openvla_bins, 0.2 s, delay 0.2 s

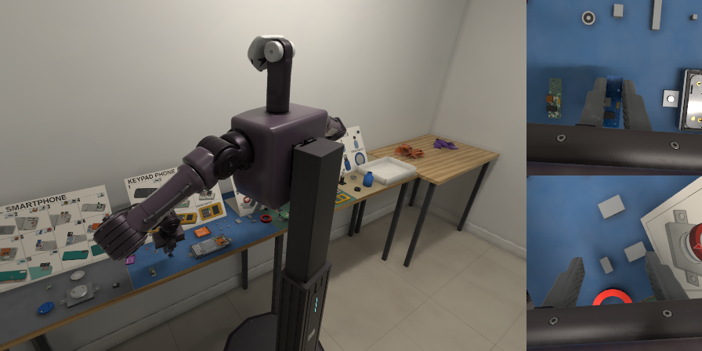R -47 162 1430, -43 84 32, -23 -45 86, 63. L -384 298 1166, -23 67 70, 84 -23 49, 16. Base. Camera 1667, 2 -89 -45

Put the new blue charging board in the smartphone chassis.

128 128 128 128 128 128 145 152 122 143 128 128 128 32 128 128 128
